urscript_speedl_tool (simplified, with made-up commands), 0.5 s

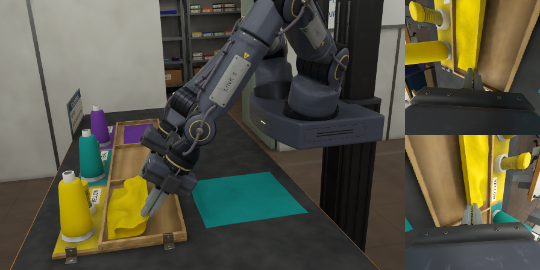R -178 413 934, -57 82 -10, -80 -57 -16, 2. L -140 416 728, -56 82 -9, 81 57 14, 2. Base. Camera 470, -1 32 95, 100 5 0

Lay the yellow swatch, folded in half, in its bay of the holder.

right: speedl(in_tool([0.001, -0.081, -0.003, 0.00, 0.00, 0.00]), a=5)
right: rq_move(255)
left: speedl(in_tool([0.000, 0.081, -0.003, 0.00, 0.00, 0.00]), a=5)
left: rq_move(255)
set_base([0.000, 0.000, 0.000])
